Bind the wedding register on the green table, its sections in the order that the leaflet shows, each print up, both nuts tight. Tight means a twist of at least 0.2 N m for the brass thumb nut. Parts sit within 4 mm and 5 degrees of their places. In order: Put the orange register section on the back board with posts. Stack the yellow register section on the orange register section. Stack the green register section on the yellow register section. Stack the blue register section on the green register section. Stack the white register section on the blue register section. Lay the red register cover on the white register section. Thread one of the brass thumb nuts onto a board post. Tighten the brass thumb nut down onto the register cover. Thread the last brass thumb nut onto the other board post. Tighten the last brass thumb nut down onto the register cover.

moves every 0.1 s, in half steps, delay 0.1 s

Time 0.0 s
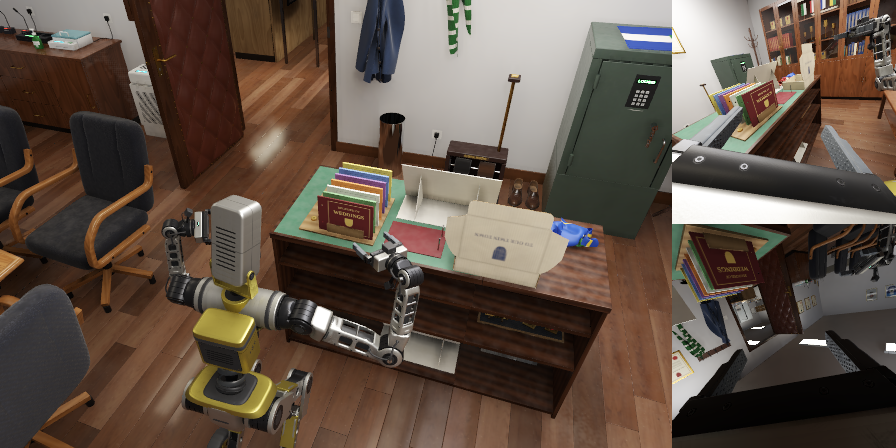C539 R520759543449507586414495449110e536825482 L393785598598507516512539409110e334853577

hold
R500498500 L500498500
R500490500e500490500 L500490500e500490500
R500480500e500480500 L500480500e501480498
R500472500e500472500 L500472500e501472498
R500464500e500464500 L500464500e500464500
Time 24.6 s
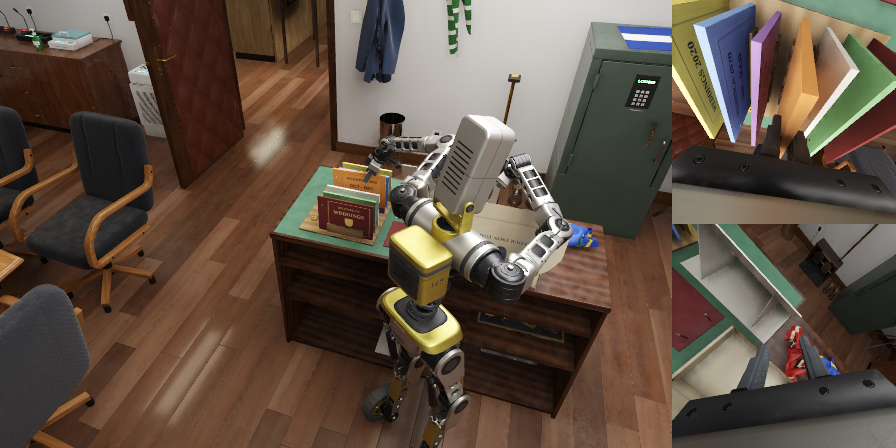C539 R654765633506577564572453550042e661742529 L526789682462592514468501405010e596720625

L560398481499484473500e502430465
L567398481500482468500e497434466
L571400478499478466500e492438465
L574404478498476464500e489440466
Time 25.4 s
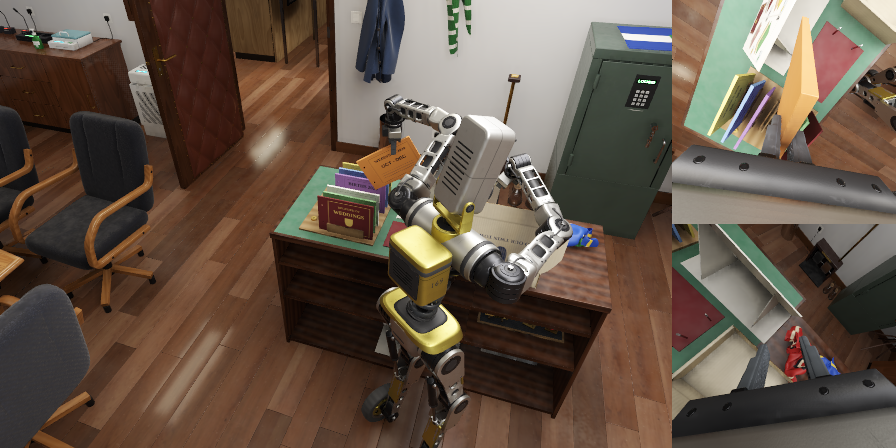C539 R654765633506577564572453550042e661743529 L554752670511599506506505400010e593695611

L535498461491468464500e489478485
L527512461488468465500e487484494
L516524463486468468500e483488503
L506534463483468469500
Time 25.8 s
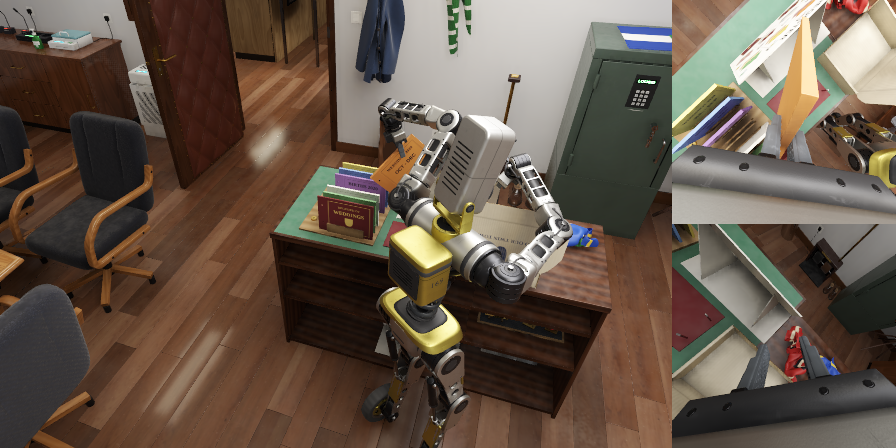C539 R654765633506577564572453550042e661742529 L560754662535594503531492405010e590691609

L499540463483468469500
L495544462481468467500
L488548460480468469500
L485550463480468469500
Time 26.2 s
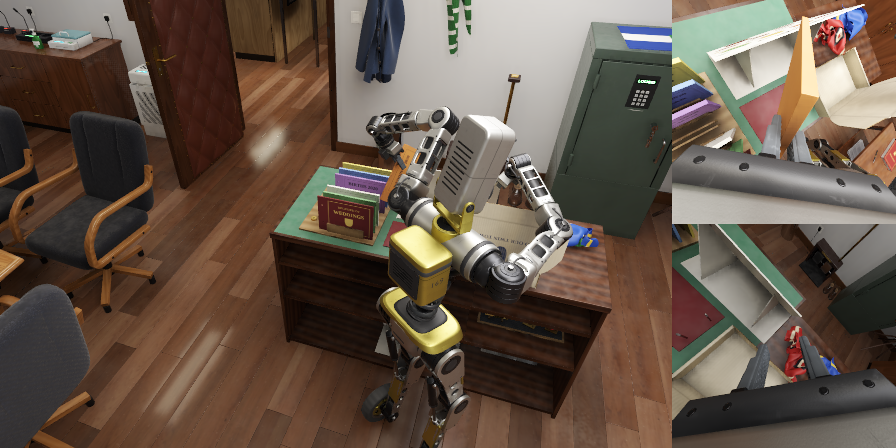C539 R654765633506577564572453550042e661742529 L558766652559581502550466420010e582691615

L483550461482466470500e442504538
L481550460481466472500e438508537
L484550460482466473500
L486550461483464471500
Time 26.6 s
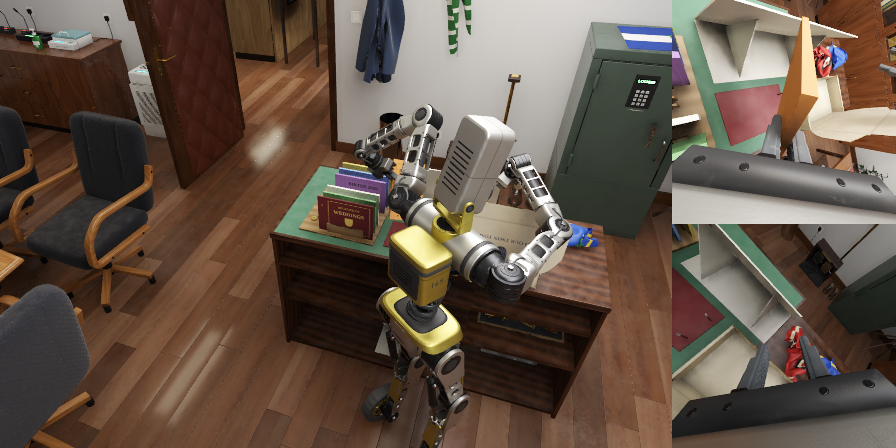C539 R654765633506577564572453550042e661743529 L555776645572569508558447439010e569693624

L486550464483464471500
L488548465485464473500
L494548467486464471500
L499548470487464469500
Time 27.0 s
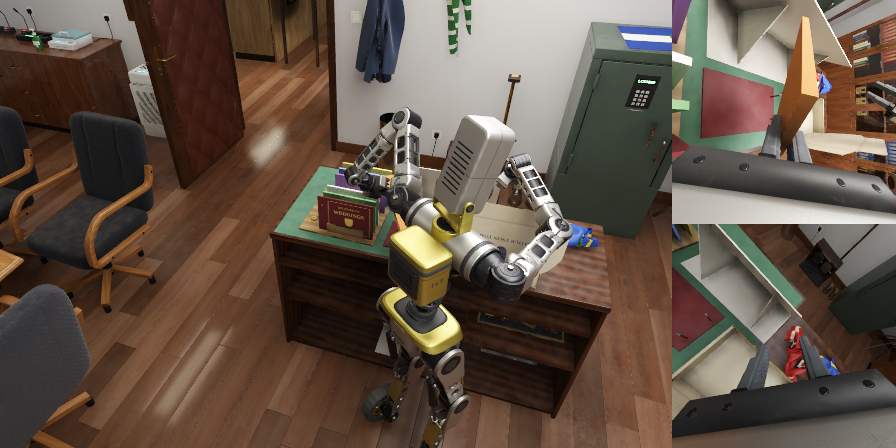C539 R654765633506577564572453550042e661743529 L553787637581554524559428463010e551701633

L503546475490466469500
L509544480490466469500
L515544486489468466500
L517546490492468465500
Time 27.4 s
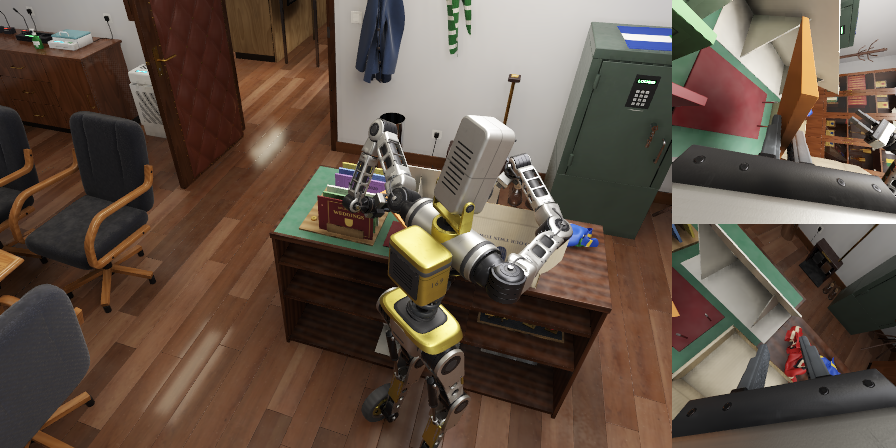C539 R654765633506577564572453550042e661743529 L554798633583536542546412484010e531715637

L519546496493468464500
L523546502493470461500
L527548507496474461500
L528550512496478461500
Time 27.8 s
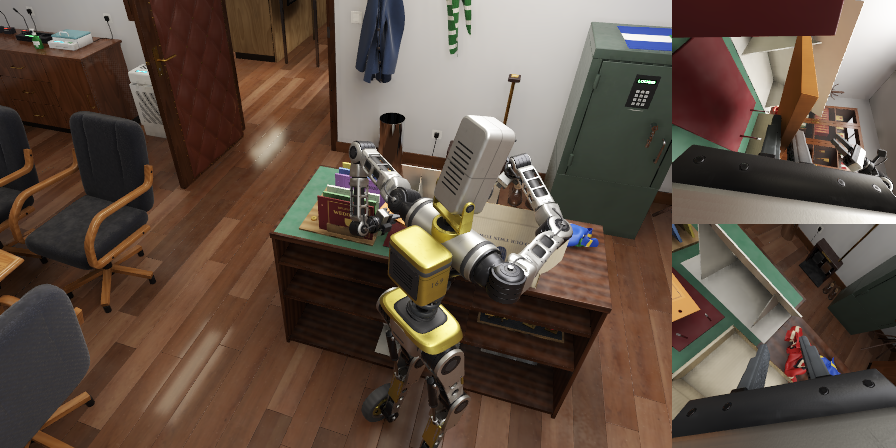C539 R654765633506577564572453550042e661743529 L560809633579515560521402497010e514737635

L525548513497482466500
L519544511498488474500
L513532506499492484500
L505520503
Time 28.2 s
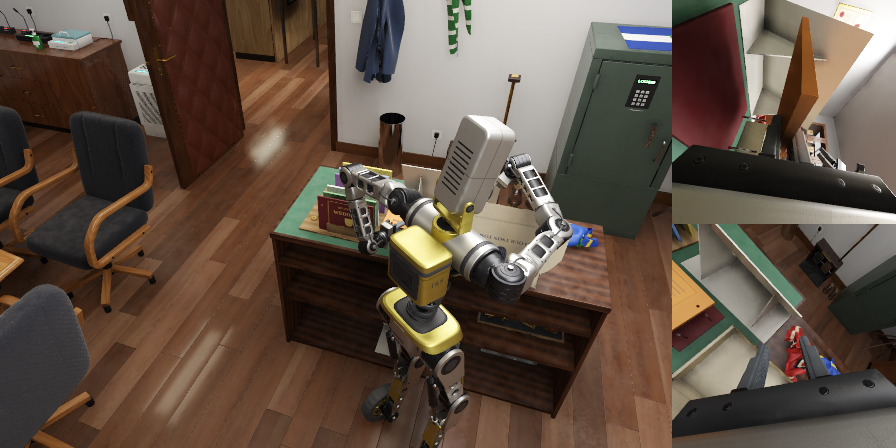C539 R654765633506577564572453550042e661743529 L564819636573501568501400501010e508755629

L502510501499500497500
hold
hold
hold
hold
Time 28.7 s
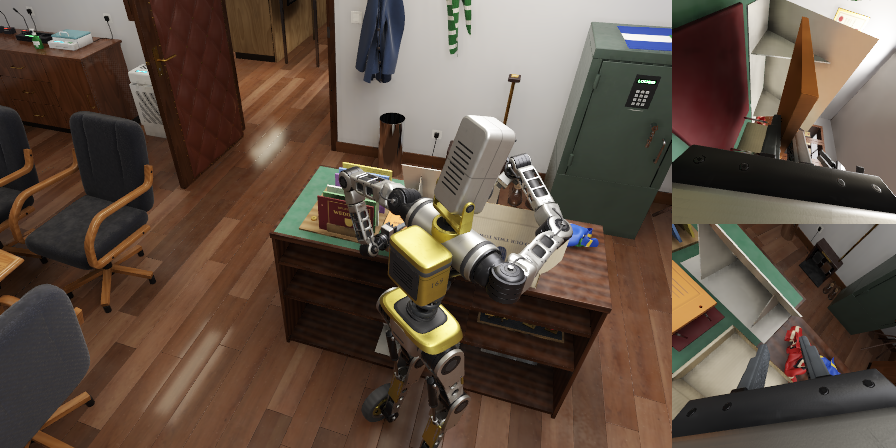C539 R654765633506577564572453550042e661743529 L564820636573501568500400501010e508756629

hold
L502502497504500498500
L503506495
L505508496
L505508496
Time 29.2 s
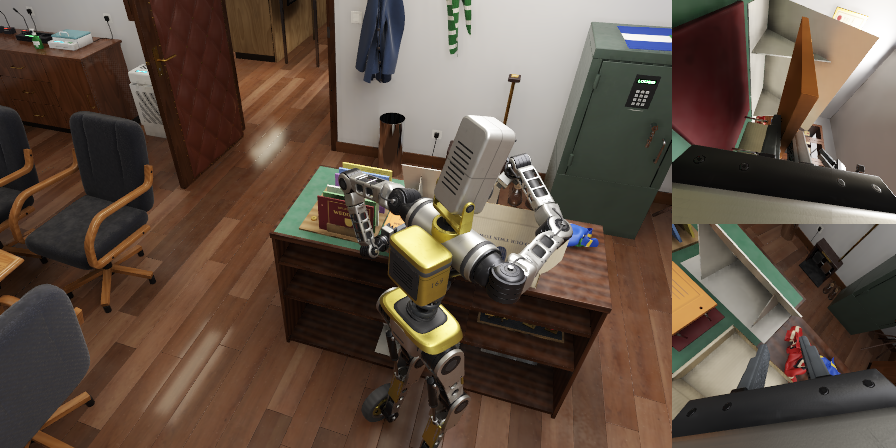C539 R654765633506577564572453550042e661743529 L565822635573500568500400500010e507758628

L505508496
L503508495
L503508495e492512490
L502506497
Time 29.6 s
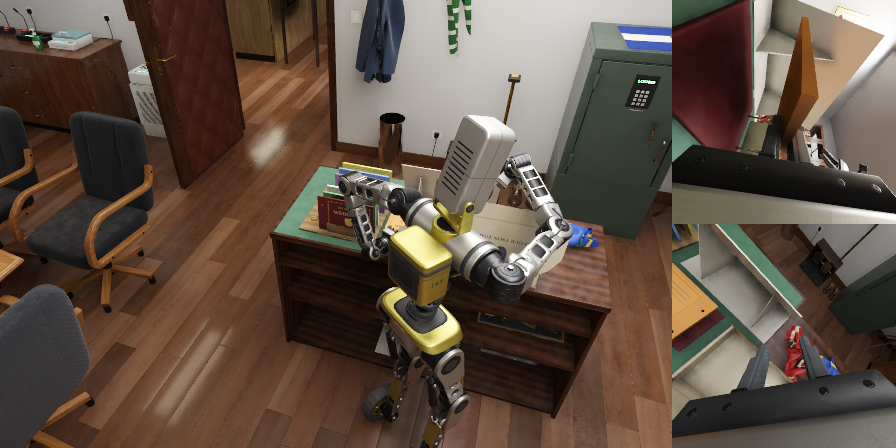C539 R654765633506577564572453550042e661743529 L566824634573500568500400500010e507761626

L500506500
L500506500
L500508500
L500508500
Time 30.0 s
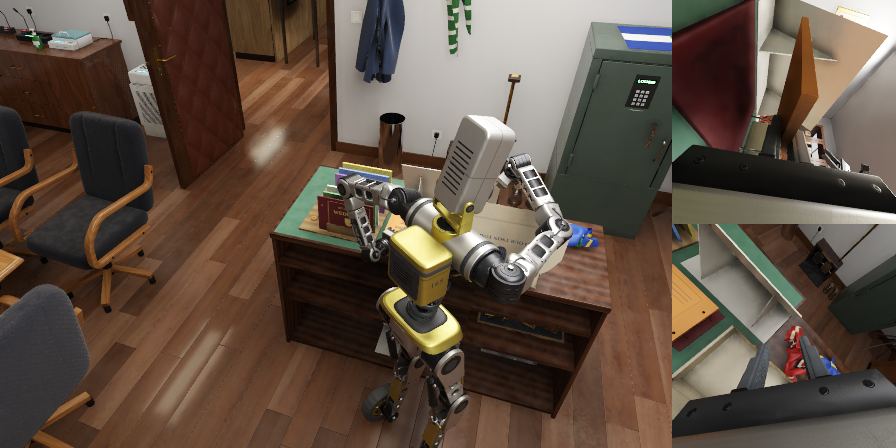C539 R654765633506577564572453550042e661743529 L566826634573500568500400500010e506762625

L500506500
L500506500500500500500
L500506500499500504500
L500506500499500504500
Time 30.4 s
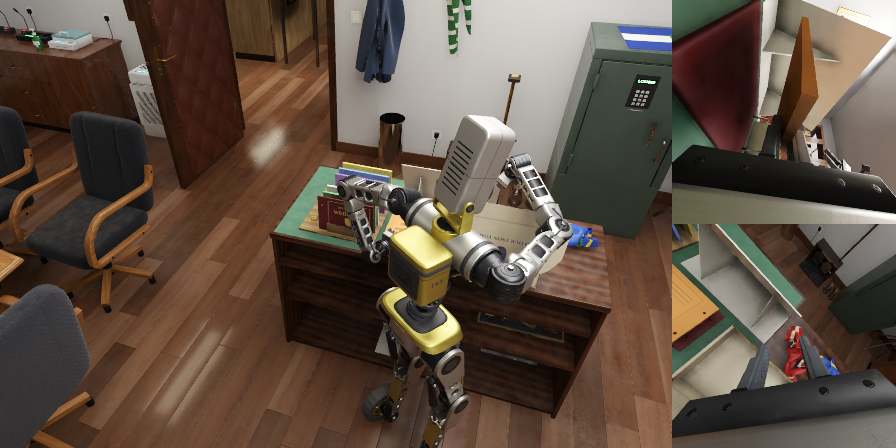C539 R654765633506577564572453550042e661743529 L566827634573501568501400501010e506763625

L500504500498500503500
L500504500
L500504500497500501500
L500506500496500502500
